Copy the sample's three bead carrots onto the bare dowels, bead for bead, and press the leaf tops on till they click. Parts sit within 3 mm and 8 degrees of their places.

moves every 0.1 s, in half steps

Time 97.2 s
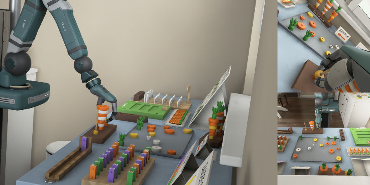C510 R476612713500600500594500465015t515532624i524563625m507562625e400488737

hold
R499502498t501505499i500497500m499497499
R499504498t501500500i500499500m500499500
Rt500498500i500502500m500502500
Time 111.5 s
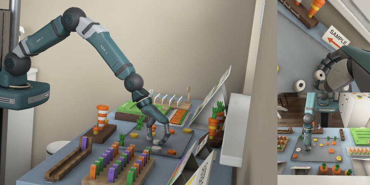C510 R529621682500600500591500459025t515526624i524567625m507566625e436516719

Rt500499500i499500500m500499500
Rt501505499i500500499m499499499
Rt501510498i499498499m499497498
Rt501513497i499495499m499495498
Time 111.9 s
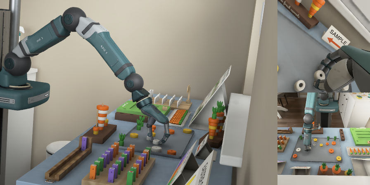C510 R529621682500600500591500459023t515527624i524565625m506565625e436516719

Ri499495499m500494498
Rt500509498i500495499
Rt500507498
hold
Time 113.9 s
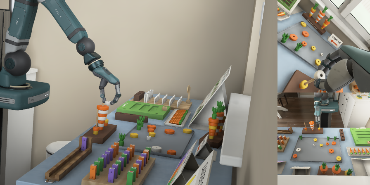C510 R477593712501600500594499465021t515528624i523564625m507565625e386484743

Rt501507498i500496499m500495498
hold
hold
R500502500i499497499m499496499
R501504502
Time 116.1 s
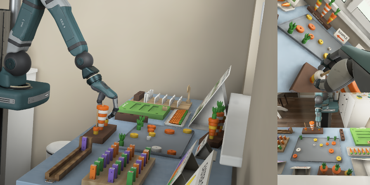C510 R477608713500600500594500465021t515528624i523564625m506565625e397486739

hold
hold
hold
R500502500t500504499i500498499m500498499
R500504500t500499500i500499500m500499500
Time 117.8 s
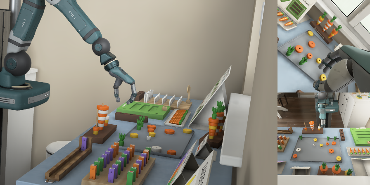C510 R495594721499600500597501476030t515524624i524569625m506569625e396486741

R584548540499488498500
R579548538501490497500
R559542531501492497500
R538534522499494498500
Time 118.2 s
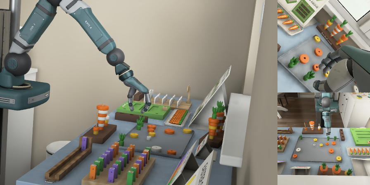C510 R508602727499600500598501482030t515524624i524569625m506569625e413492740

R520520512
hold
hold
hold
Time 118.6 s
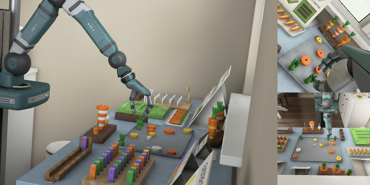C510 R511605728500600500599500484030t515524624i524569625m506569625e416494740

R501518502
R503536501
R503548501
R501548502
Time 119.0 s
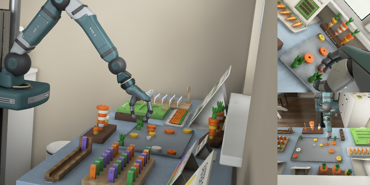C510 R511612728500600500599500484030t515524624i524569625m506569625e420496739

R498540501
R500530500
R500516500
hold
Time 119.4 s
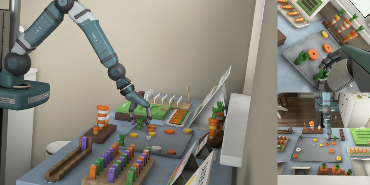C510 R511617728500600500599500484030t515524624i524569625m506569625e424499739

hold
Rt501505501i500495501m500494500
Rt501511501i500489501m500488500
Rt500506500i500494500m500495500
Rt500506499i500496499m500496499
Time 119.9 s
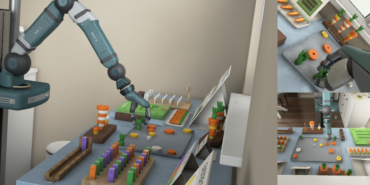C510 R511617728500600500599500484014t515532625i524561626m506561626e424499739

Rt500504499i500496499m500497499
Rt500505499i500495499
Rt501510497i499493498m500494498
Rt501512496i499494498m500494497
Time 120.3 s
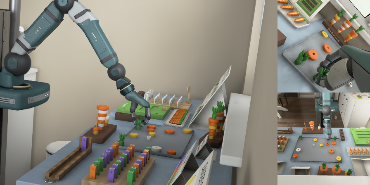C510 R511617728500600500599500484009t515534624i524557625m506560625e424499739

Rt501512496m500494497
Rm500493498
hold
hold
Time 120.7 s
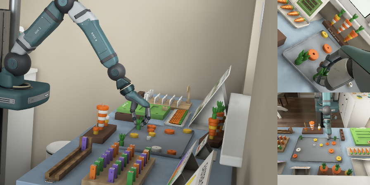C510 R511617728500600500599500484007t516536624i524557625m507560625e424499739

R497478497m499493497
R490456491500502500500
R469440476499506498500
R452434459499510498500
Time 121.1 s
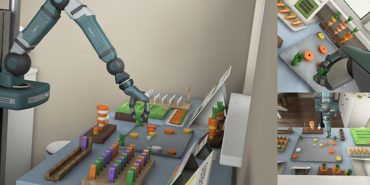C510 R508610726501600500598499482007t516536624i524557625m506559625e418495739

R439436449499514498500
R433440443499516498500t500512496i499495498m500492496
R430444441499518498500
R429444440499518498500t500513495
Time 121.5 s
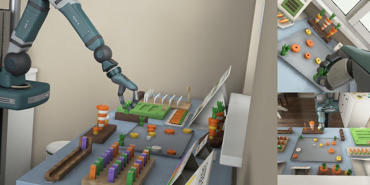C510 R495597715503600499596497472007t516536624i524556624m506559625e401488739

R429446438499518498500t500513496i499495499
R429448438497518499500
R429450438497520499500
R431456439499520498500
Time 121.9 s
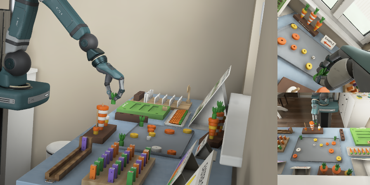C510 R481586704505600498591495459007t516536624i524556625m506559625e385484742

R447476452499516498500
R465496464498510501500t499511497i499496499m500493497
R483504479t499510497
Ri499497499
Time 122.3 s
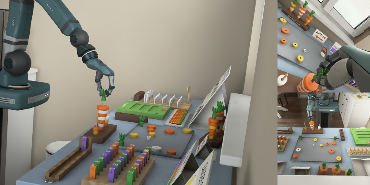C510 R473583697505600497587494452007t515535624i524556625m506559625e379483744

Rt500509497i499498499m500494497
Rt500508498m500495498
Rt500507498i500499499
hold
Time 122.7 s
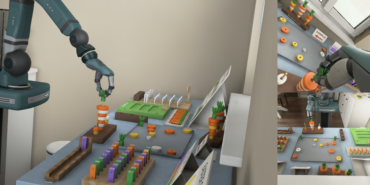C510 R473583696505600497587494452008t515535624i523557625m506560625e379483744

R500502500
R501504497i499498499
R501504497500502500500t500509497i499497499m499493497
R499506498
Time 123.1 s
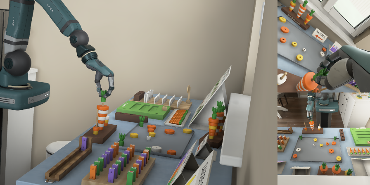C510 R473584696505600497587494451008t515535624i523557625m506560625e380483744

R500508500t500510497
R500510500500500500500i499496499m500492496
R500508500t500511496
R500508500
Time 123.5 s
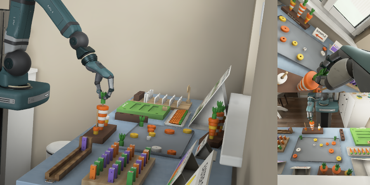C510 R473586696505600497587494451007t515536624i523556625m506559625e381484743

R500506500
hold
hold
R500500500
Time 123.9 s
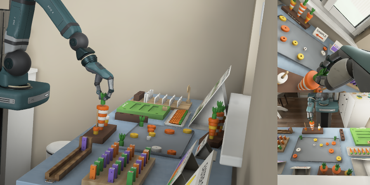C510 R473587696505600497587494451007t515536624i523556625m506559625e381484743

hold
R500502500
R500506500
R500510500
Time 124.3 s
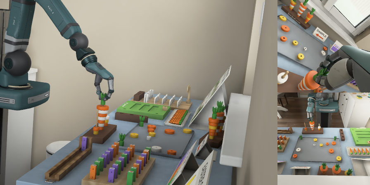C510 R473587696505600497587494451007t515536624i523556625m506559625e381484743

R500514500
R500516500
R500518500
R500520500t500513496i499496499m500491497
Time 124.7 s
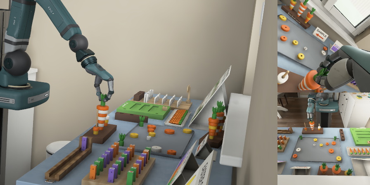C510 R473588696506600497587493451007t515536623i523556625m506559625e382484742

Rt500514495i499495498m500491496
R500516500t502516495i499493498m500492497
R500508500
R500504500i499494498
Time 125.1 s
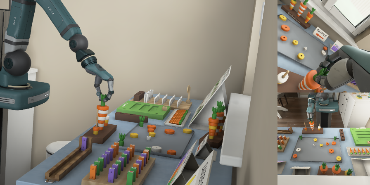C510 R473588696506600497587494451006t516536623i524556625m507559625e382484743

Rt501514495
Rt501513496i499495498m499492497
Rt500511496m499493497
Ri499496498
R500504500t500505498i499498499m500497498
R500502500t501500500i500500501m501500500
Rt500498500i500502500m501502500
Rt500496500i500504500m500504500
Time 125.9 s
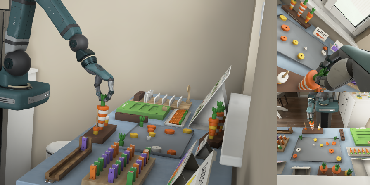C510 R473588696505600497587494451009t516535624i524557625m507561625e382484743

R500502500t500489501i501513500m500510500
Rt500486501i501514500m500512500
Rt500490500i500512500m500508500
Rt499496500i499505500m500502500
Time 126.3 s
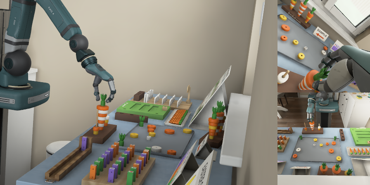C510 R473588696505600497587494451035t516522624i524572625m507572625e382484743

R500486500i499501500
R500460500
R503434503500498500500
R514416508500496500500
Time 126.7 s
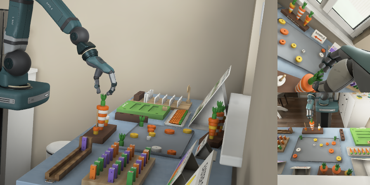C510 R473579697505600497587494452034t515522624i524572625m507571625e378483745

R535440519501492502500
R564494533501486502500
R585542542501482504500
R592562548501482504500
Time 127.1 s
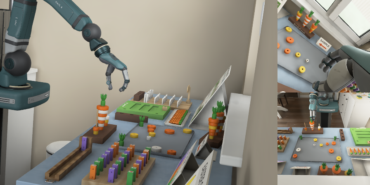C510 R487579703503600498592496461034t515522624i524572625m507571625e384484743

R588564550501482502500
R588564550500484500500
R588566550503486501500
R589568551503486501500
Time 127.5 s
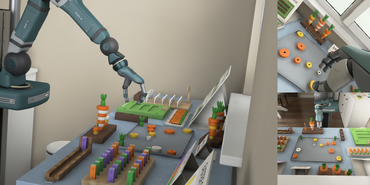C510 R505592712501600500596499472034t515522624i524572625m507571625e403489738

R588566550501486502500
R586566550500486500500
R575562544500490500500
R554554533500492500500
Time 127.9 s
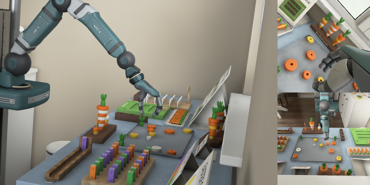C510 R521605721499600500598500480034t515522624i524572625m507571625e422498737

R531536520
R514518509
hold
hold
R498500501500500500500
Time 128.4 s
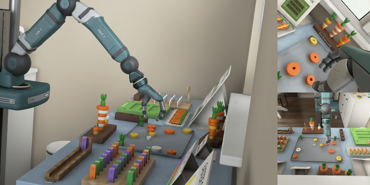C510 R524608723500600500598500482034t515522624i524572625m507571625e426501737

R500510500
R501526502
R501542502
R500548500
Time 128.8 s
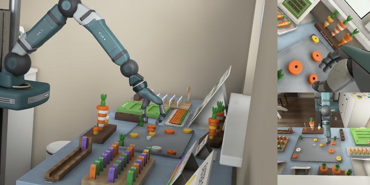C510 R524613723500600500598500482034t515522624i524572625m507571625e429503737

R500546500
R500536500
R500522500
hold
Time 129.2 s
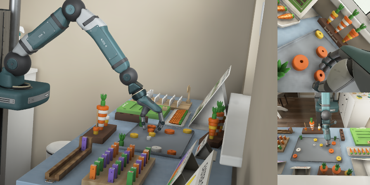C510 R524621723500600500598500482034t515522624i524572625m507571625e433507736

R500502500
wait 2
Rt500505500i500491500m500495500
hold
Rt500505500i500496500m500495500
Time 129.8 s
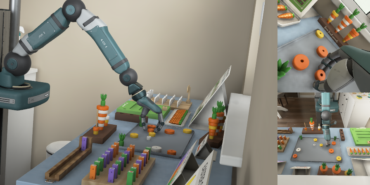C510 R524621723500600500598500482026t515525624i524565625m507568625e433507736

Rt500504500i500497500m500495500
Rt501500500i500501500m500499500
Rt500504499i500498500m500498499
Rt501509498i499496499m500497498
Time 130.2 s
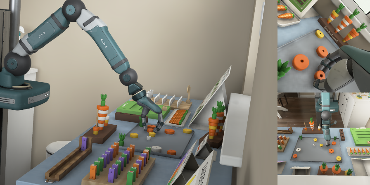C510 R524621723500600500598500482023t515527624i524564625m507566626e433507736

Rt500511497i499495499m499495498
hold
Rt500508498
Ri500495499
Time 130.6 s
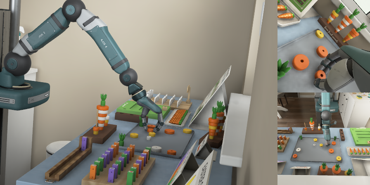C510 R524621723500600500598500482021t515529624i523563625m506566625e433507736

hold
hold
R497478497
R487456490500502500500
R469436476500506500500
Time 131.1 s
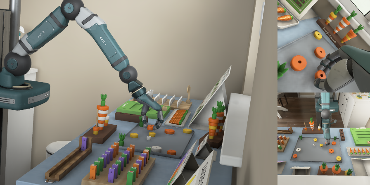C510 R523617722500600500598500481020t515529624i524563625m506565625e430504736

R452430459500510500500
R437432449500512500500
R431436445500514500500t500510497i499495498m500494498
R430440441501516502500t500511497i499494498
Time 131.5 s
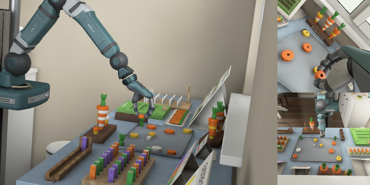C510 R513604714501600500597499475020t515529624i524563625m506565625e416495735

R429442440501516502500t500512497
R429442438501516502500
R429440438499516503500
R429440438501518502500
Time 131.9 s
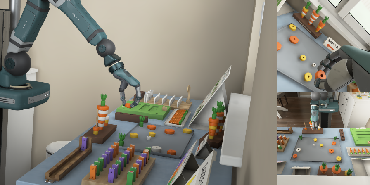C510 R497590701500600500593500462020t515529624i524562625m506565625e401488736

R429442438500518500500
R429442438500518500500
R428444436499520503500
R425460433501522502500
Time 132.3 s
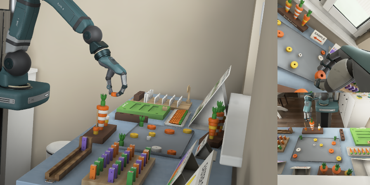C510 R482578690501600500586500450020t515529624i524562625m506565625e387485739

R425484435501522502500
R442532450499516503500
R463570465499510503500
R481576479
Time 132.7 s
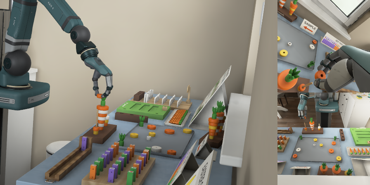C510 R471581681500600500580500440020t514529624i524562625m506565625e385484739

R492554490t501507498i499496499m501496499
R495528498
hold
hold
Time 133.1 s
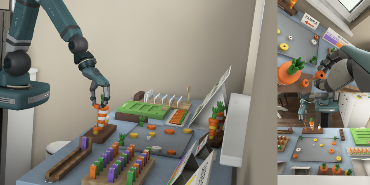C510 R470590679500600500580500439021t515528624i524562625m507565625e388485736

hold
R502500499
R503502497
R503504497
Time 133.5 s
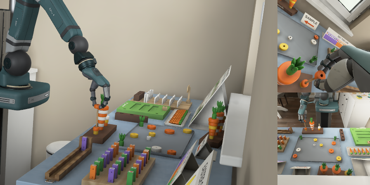C510 R470591679500600500580500439021t515528624i524562625m507565625e389485736

R502506499
R500508500
R500508500
R500508500
